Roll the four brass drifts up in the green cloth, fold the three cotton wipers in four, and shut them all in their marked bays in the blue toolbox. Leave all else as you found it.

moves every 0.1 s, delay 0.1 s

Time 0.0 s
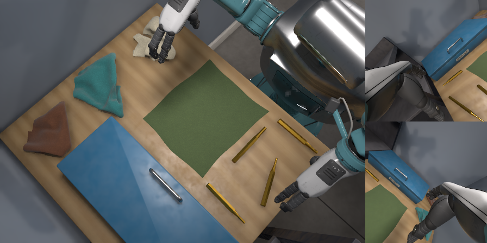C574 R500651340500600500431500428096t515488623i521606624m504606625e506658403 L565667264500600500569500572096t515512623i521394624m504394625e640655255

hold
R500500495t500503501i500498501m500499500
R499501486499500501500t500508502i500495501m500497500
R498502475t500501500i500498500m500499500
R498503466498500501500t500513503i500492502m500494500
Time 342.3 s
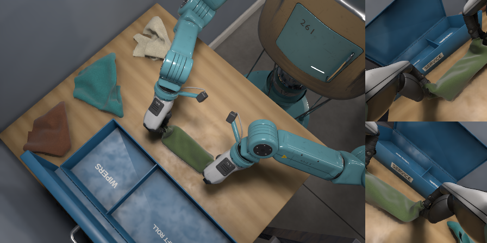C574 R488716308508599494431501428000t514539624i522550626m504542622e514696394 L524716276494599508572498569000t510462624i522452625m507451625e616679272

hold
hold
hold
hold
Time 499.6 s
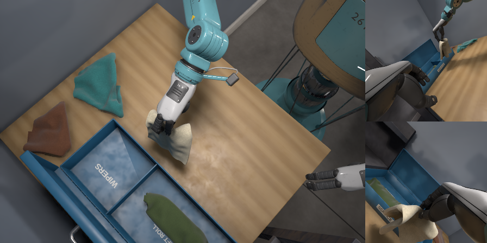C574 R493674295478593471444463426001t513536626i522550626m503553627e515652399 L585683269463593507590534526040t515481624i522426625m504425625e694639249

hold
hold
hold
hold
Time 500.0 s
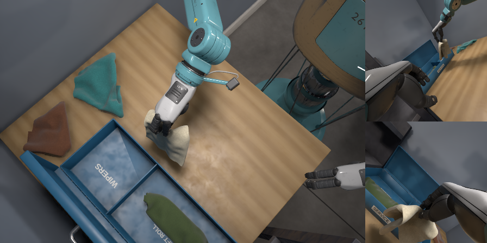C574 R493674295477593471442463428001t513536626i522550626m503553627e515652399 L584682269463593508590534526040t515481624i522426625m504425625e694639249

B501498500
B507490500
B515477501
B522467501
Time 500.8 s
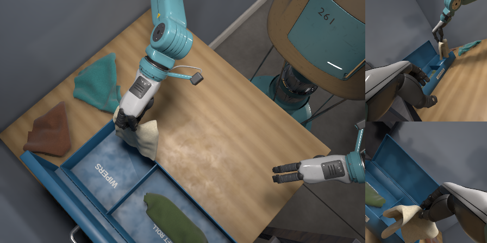C574 R473674298477593471442463428001t513536626i522550626m503553627e496652402 L565683272464593507591533526041t515481624i522426625m504425625e675639253

hold
hold
hold
hold
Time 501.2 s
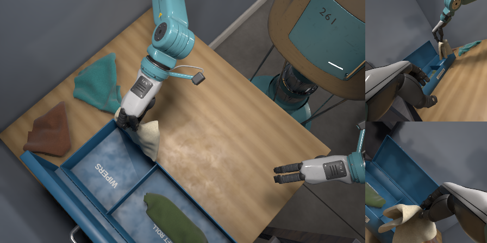C574 R474674298477593471442463428001t513536626i522550626m503553627e497652402 L566683272463593507590534526041t515481624i522426625m504425625e675639253

R500500500
hold
hold
hold
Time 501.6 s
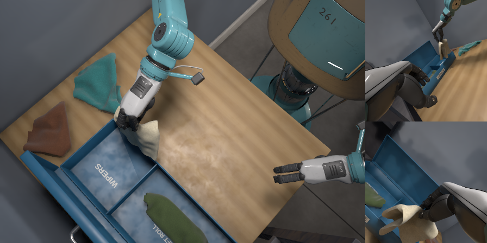C574 R474674298477593471442463428001t513536626i522550626m503553627e497652402 L566683272463593507590534526041t515481624i522426625m504425625e675639253

hold
hold
hold
hold
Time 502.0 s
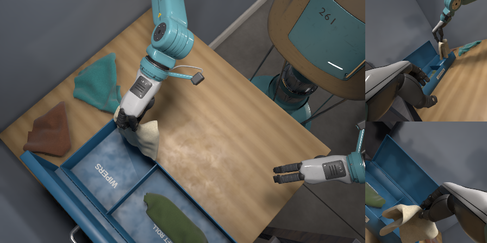C574 R474674298477593471442463428001t513536626i522550626m503553627e497652402 L566683272463593507590534526041t515481624i522426625m504425625e675639253

hold
hold
hold
hold
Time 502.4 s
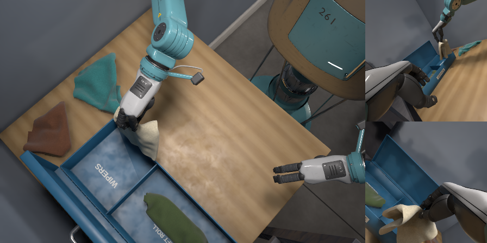C574 R474674298477593471442463428001t513536626i522550626m503553627e497652402 L566683272463593507590534526041t515481624i522426625m504425625e675639253

hold
hold
hold
hold
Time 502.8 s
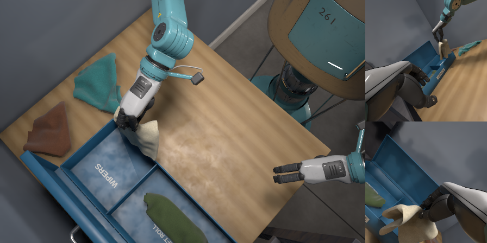C574 R474674298477593471442463428001t513536626i522550626m503553627e497652402 L566683272463593507590534526041t515481624i522426625m504425625e675639253

hold
hold
hold
hold
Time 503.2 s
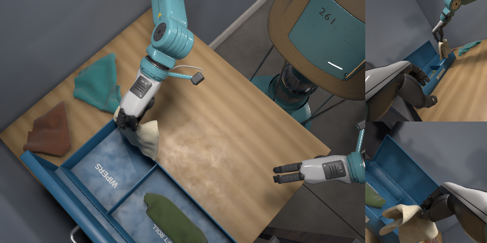C574 R474674298477593471442463428001t513536626i522550626m503553627e497652402 L566683272463593507590534526041t515481624i522426625m504425625e675639253

hold
hold
hold
hold
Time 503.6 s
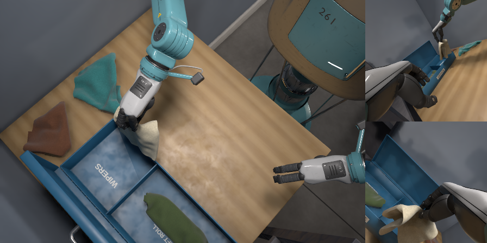C574 R474674298477593471442463428001t513536626i522550626m503553627e497652402 L566683272463593507590534526041t515481624i522426625m504425625e675639253

hold
hold
hold
hold
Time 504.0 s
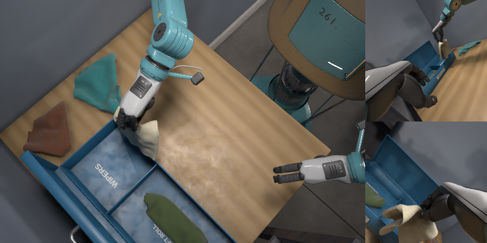C574 R474674298477593471442463428001t513536626i522550626m503553627e497652402 L566683272463593507590534526041t515481624i522426625m504425625e675639253

hold
R495500497499500501500
R489500493498501501500
R483500489497502502500
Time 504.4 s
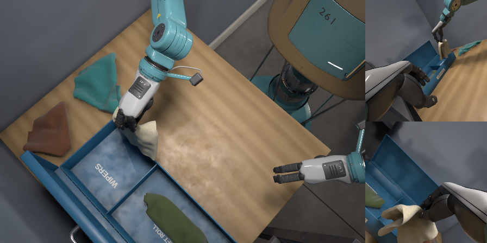C574 R472674296476592470442461428001t513536626i522550626m503553627e497652401 L566683272463593507590534526041t515481624i522426625m504425625e675639253

R479499486497502503500
R478499483497502503500
R477500483496502503500
R478502482496501504500
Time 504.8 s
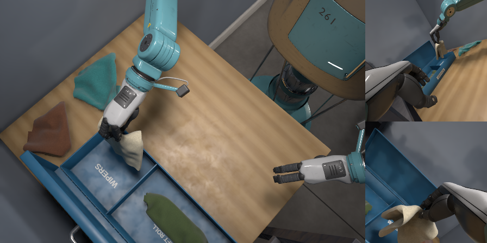C574 R462674289471590466441456432001t513536626i522550626m503553627e498653394 L566683272463593507590534526041t515481624i522426625m504425625e675639253

R479502481496501504500
R480505481496501503500
R481510482496501503500
R482515483497501503500
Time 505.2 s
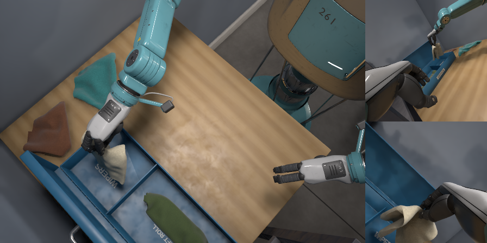C574 R453676281467586462443450435001t513536626i522550626m503553627e500654386 L566683272463593507590534526041t515481624i522426625m504425625e675639253

R484517484497501503500
R485519485497501503500
R487522487
R489525489498501501500
